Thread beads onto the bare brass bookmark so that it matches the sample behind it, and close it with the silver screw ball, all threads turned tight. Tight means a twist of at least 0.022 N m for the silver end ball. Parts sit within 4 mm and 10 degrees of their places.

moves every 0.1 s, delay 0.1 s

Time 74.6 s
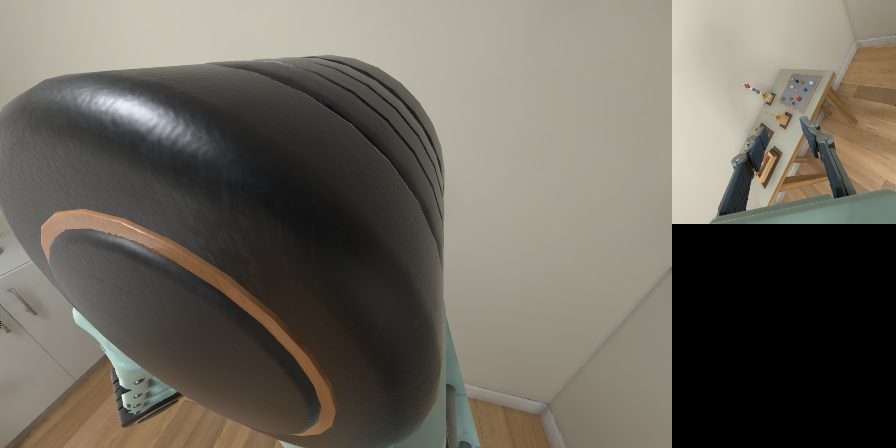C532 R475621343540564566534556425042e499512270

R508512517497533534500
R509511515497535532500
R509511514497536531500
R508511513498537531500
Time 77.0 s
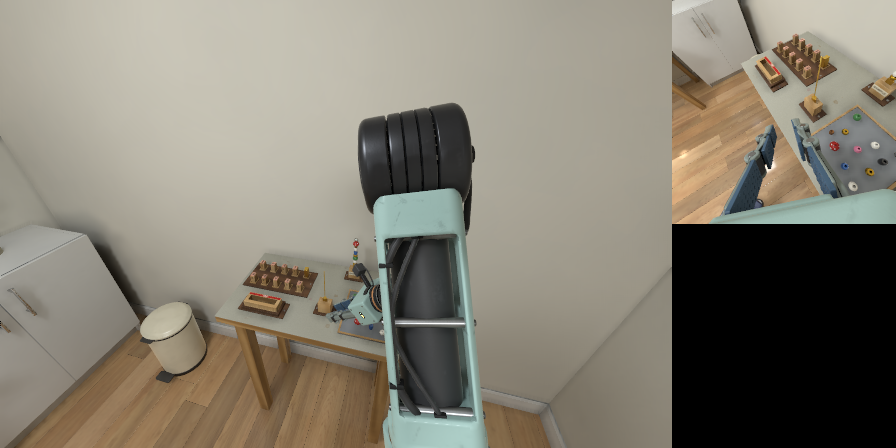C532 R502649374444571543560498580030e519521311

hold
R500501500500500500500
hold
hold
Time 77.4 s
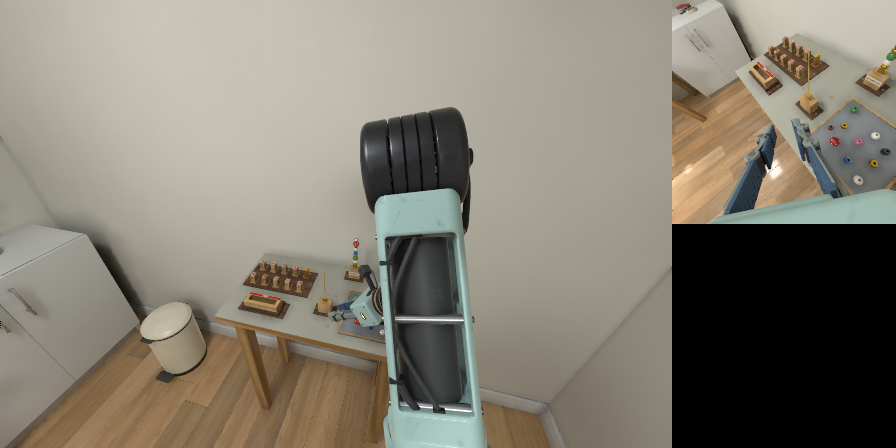C532 R502649374445571544562500578030e519521311

hold
hold
R505507509500502500500
R511515519501503501500
R516523529501504501500e498525534
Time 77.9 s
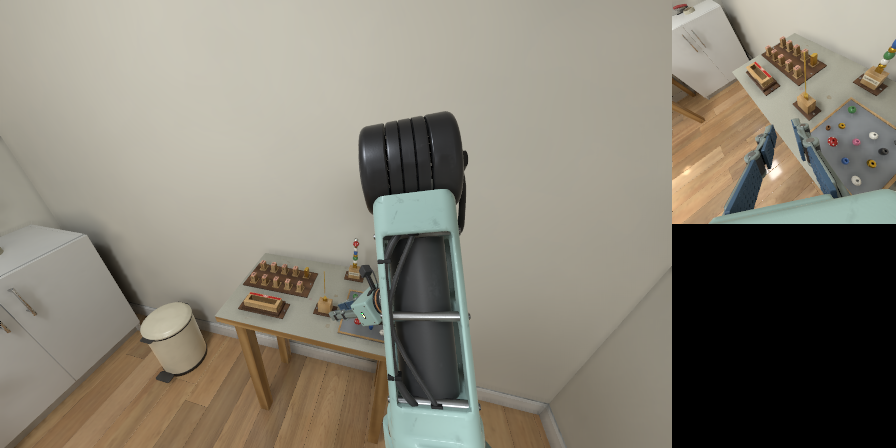C532 R504651377445571545563500577030e519522313

R519527535501505501500
R520530537501506501500
R521530537502507501500
R520528536502506501500
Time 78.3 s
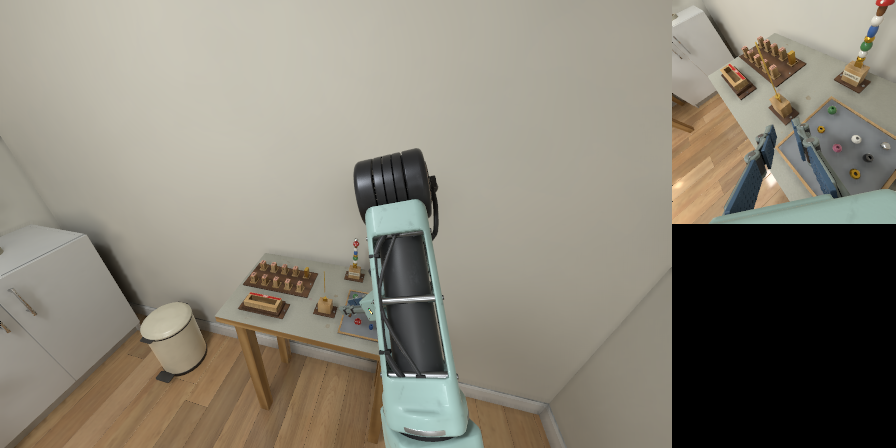C532 R512663392447569549569501573030e519535328

R519527535502506501500
R515521527501505501500
R511514518501504500500
R505506509
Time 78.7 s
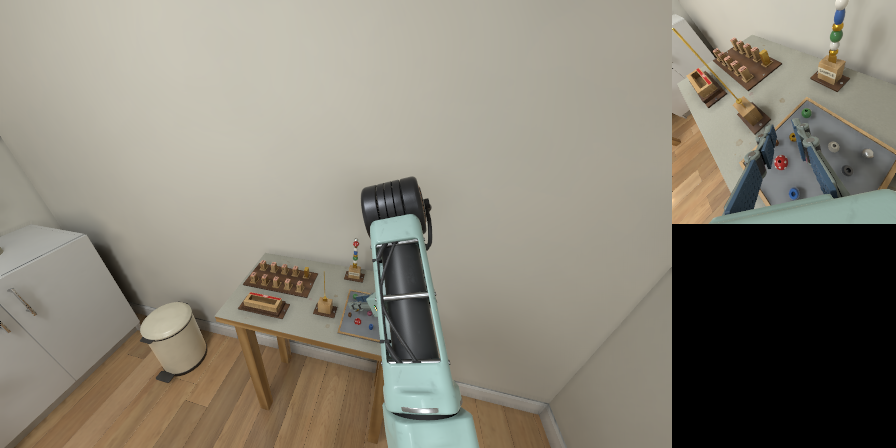C532 R519674406450567555574501567030e524550340

R502502503
R501500502
hold
hold
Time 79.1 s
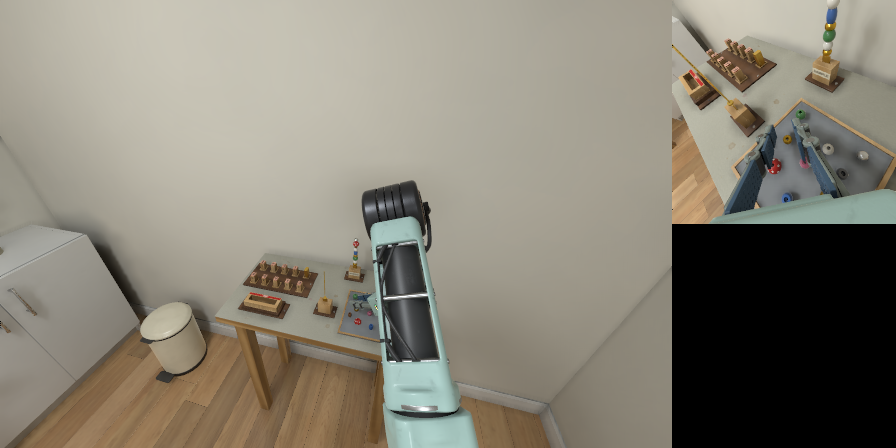C532 R520675407450567555575500567030e524551341

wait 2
R499506500
R498512500
R499515500
R500514500
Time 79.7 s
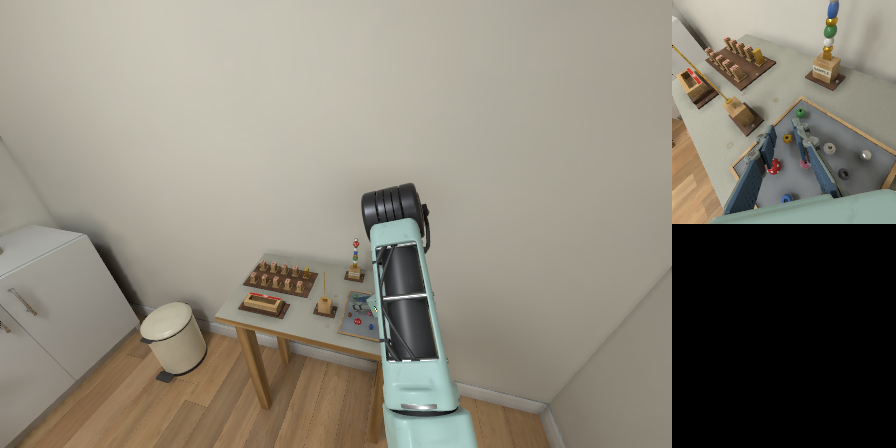C532 R519678407451567555575500567030e524554343

R500509500
R500506500
hold
R500501500
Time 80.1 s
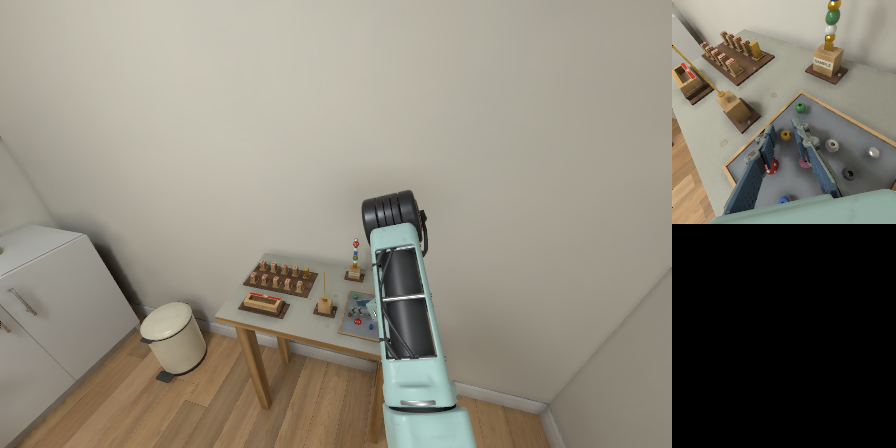C532 R519682408451567556575500566030e525557344

R500500500500500500484
hold
hold
hold
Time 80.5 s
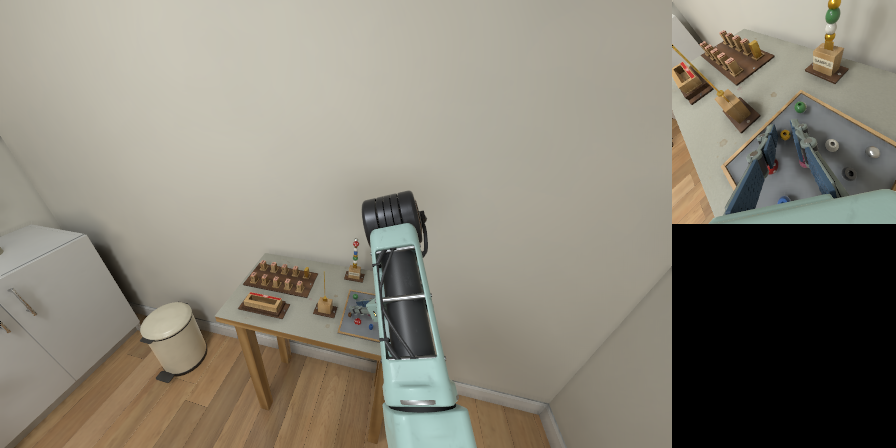C532 R519682408451567556575500566020e525557344

hold
hold
R499488500500500500496e495491495
R498475499
R492463498
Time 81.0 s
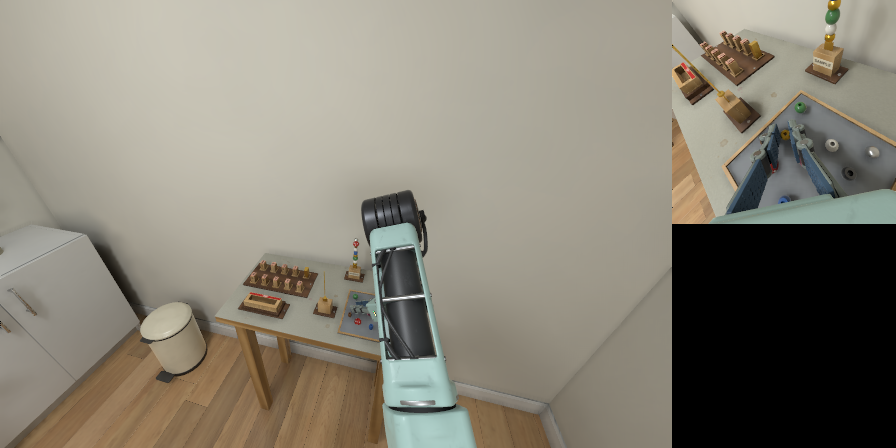C532 R519680407450567556575500566017e524555343

R486457497
R479454495
R475457494
R474458494
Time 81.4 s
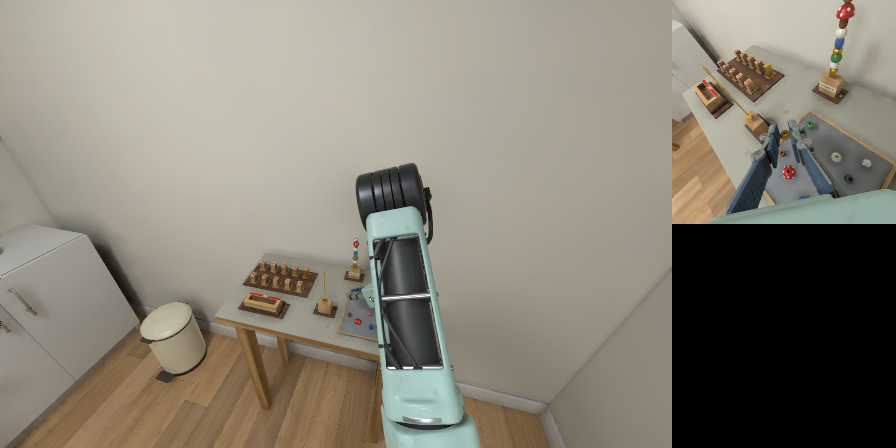C532 R512660406451567556575500566017e519536329

R474458494
R474458494
R475461494e493476465
R481470496
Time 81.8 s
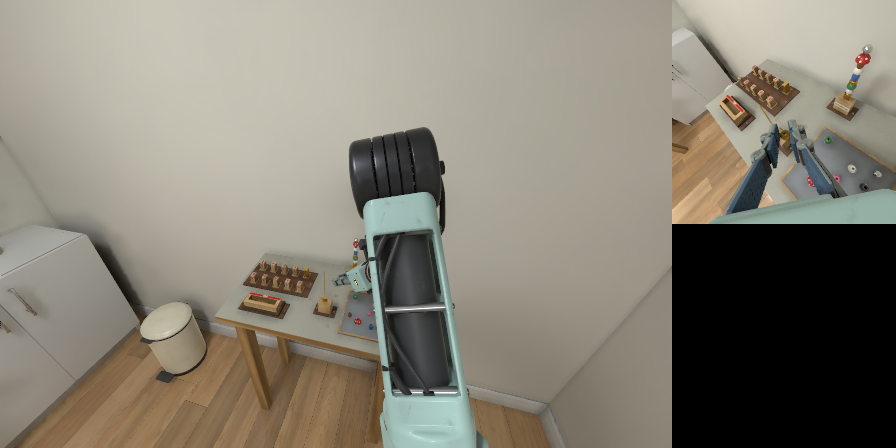C532 R502644403451567556575500566017e517525317

R487480498
R493489499
hold
R500499500
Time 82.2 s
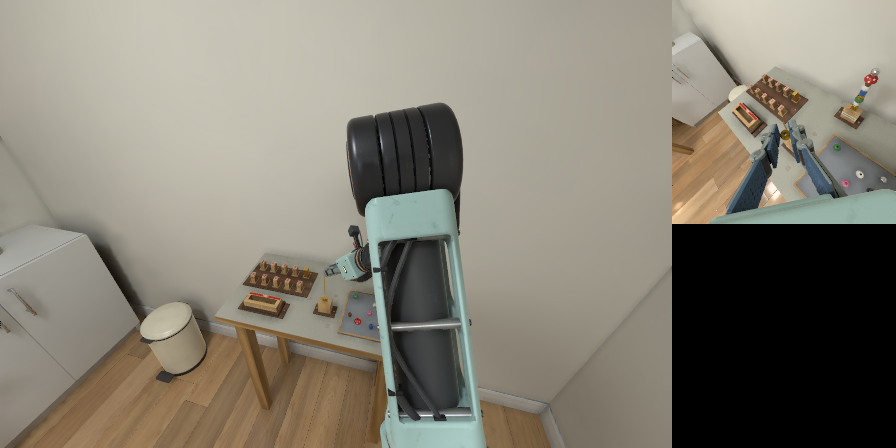C532 R496633401451567555575500566017e515520308

hold
hold
R500500500
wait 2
R495500505
R491500511
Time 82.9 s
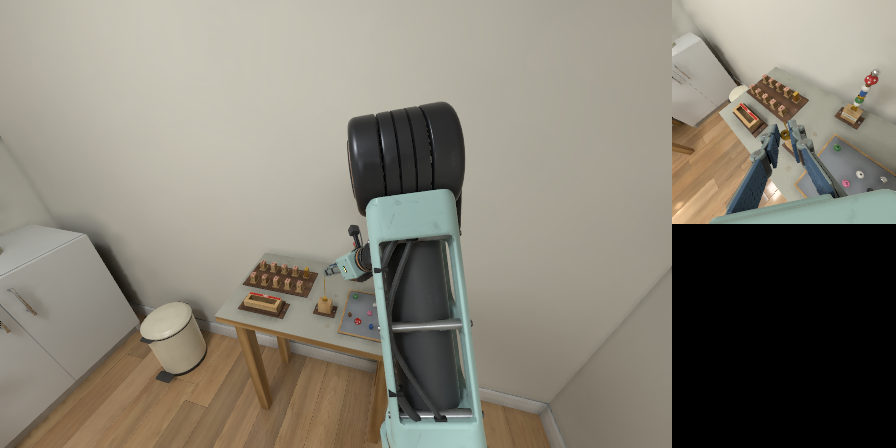C532 R496633402451567555575500566017e515520308

R489502513
R491502511
R494502507
R497502503
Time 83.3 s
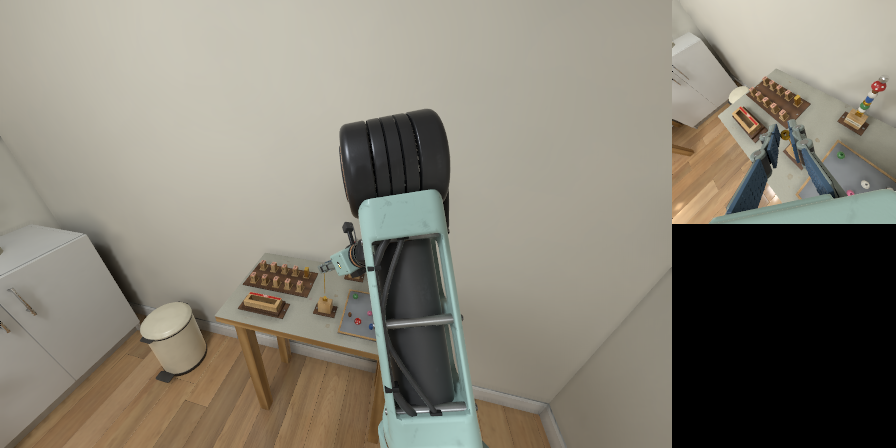C532 R492634406451567555575500567017e514522311

R499505501
R500508500
R500516500
R500525500
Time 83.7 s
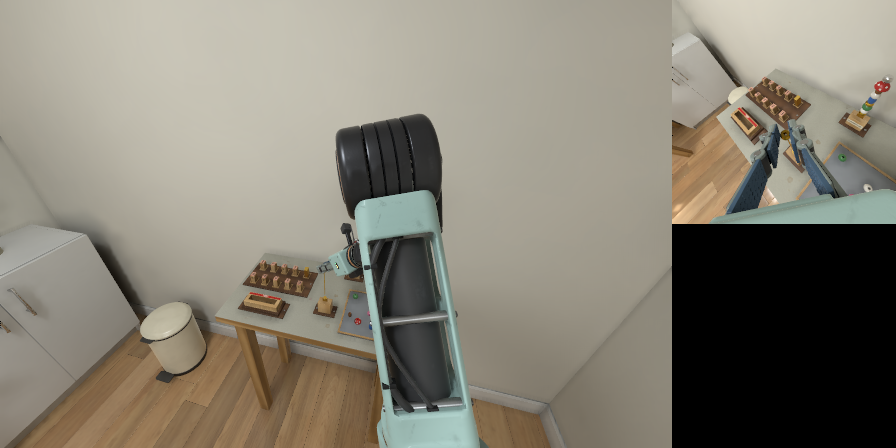C532 R491636407451567555575500567017e513523313

R500534500
R501540500
R501543500
R500541500e489528526
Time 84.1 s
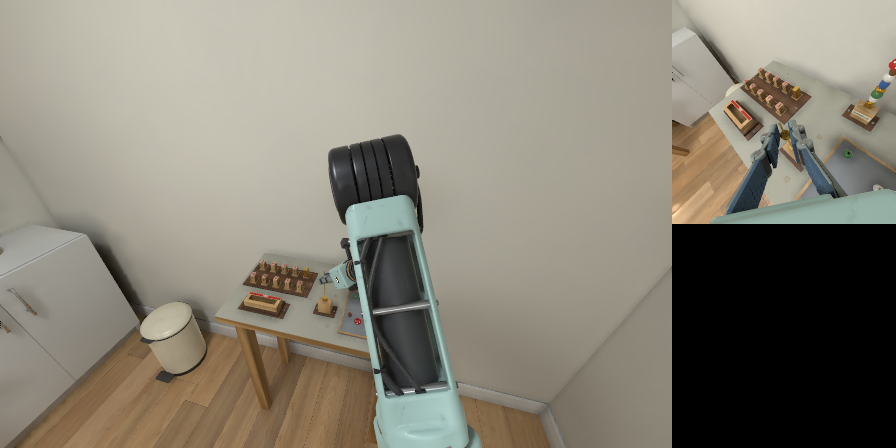C532 R491652407450567555575500567017e510534325

R500533500
R500523500
R501512500
hold
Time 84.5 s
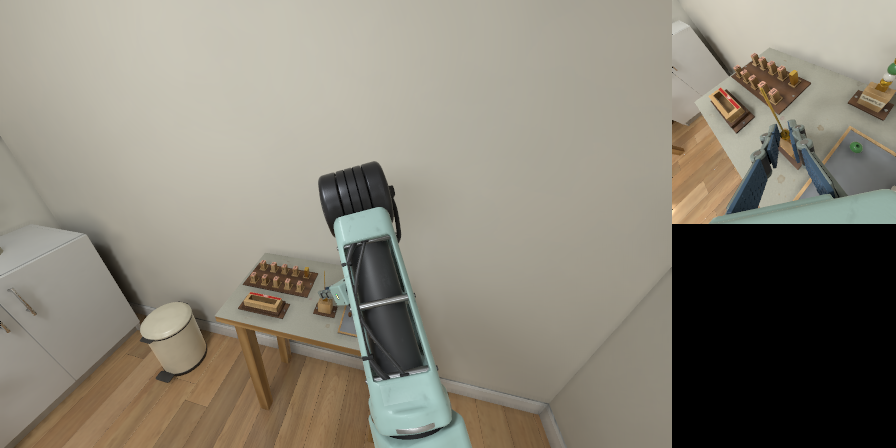C532 R491665407450567556575500567017e508541331

hold
R499500500500500500510
hold
hold
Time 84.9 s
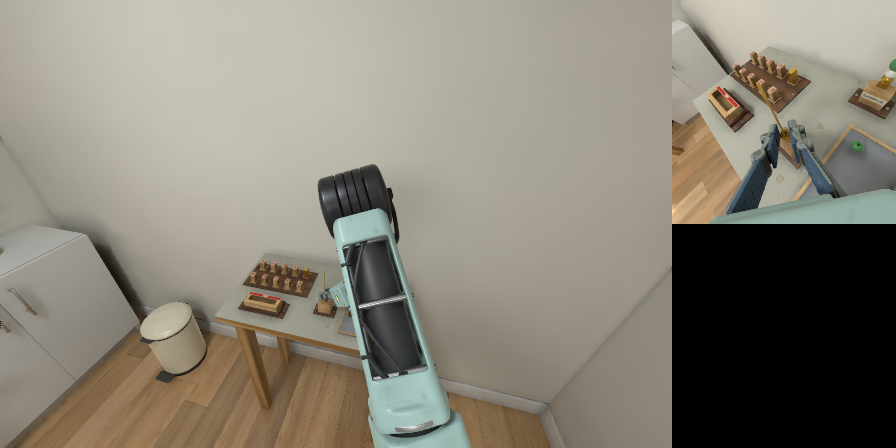C532 R491666407450567556575500566020e507542332

hold
hold
hold
R508498492
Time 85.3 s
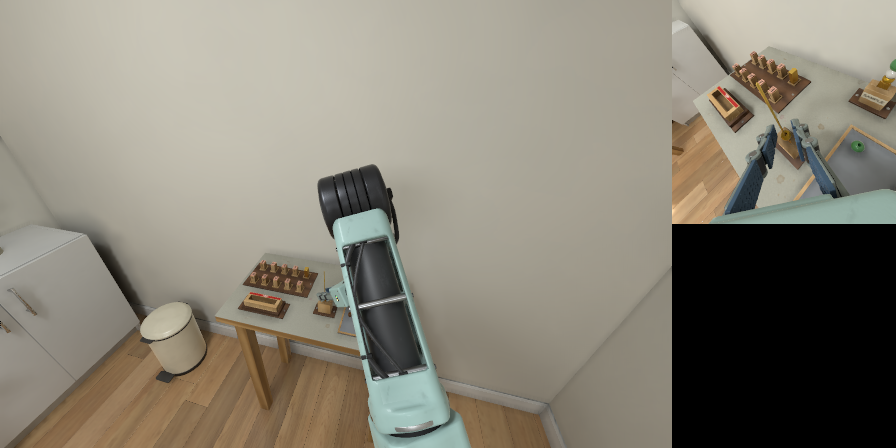C532 R491666407450567556575500566027e507542332

R517496485
R529499488
R538505496
R543510504
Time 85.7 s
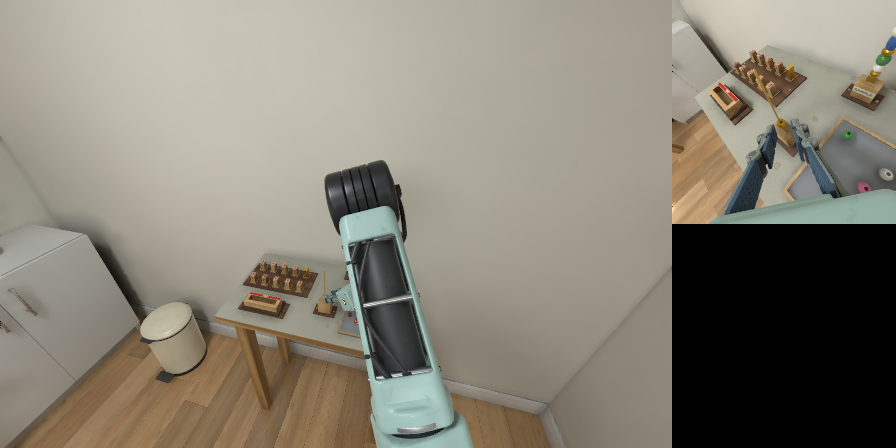C532 R501665403451567556575500566027e513541333

R544512509
R545513511
R544513511e521520515
R543512511e520521514
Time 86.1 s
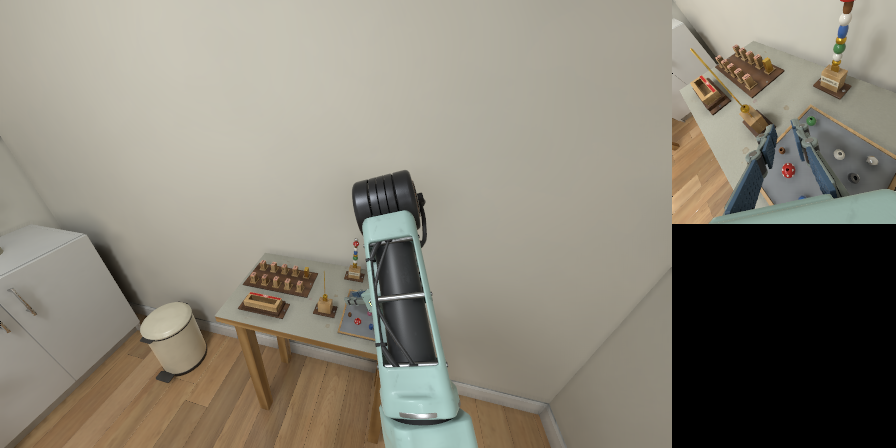C532 R517670406450567555575500567027e521547338

R539511510
R530508507
R520505505
R510503503
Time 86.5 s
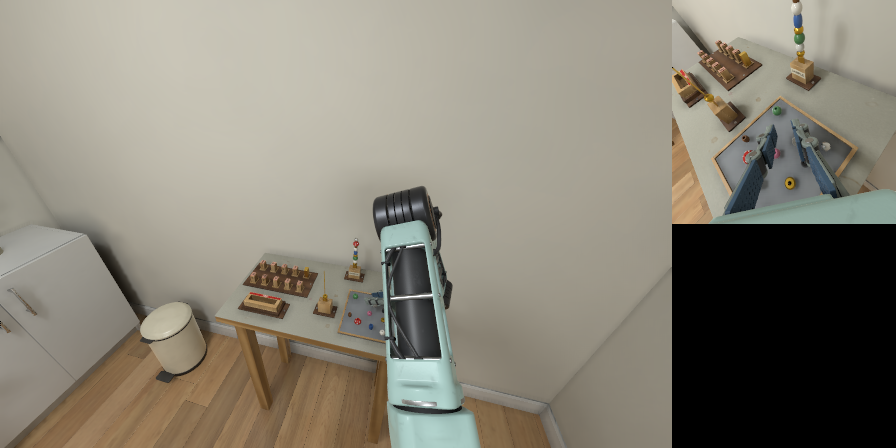C532 R535675411450567555574501567027e531556343

R504501501
R501500500
hold
hold
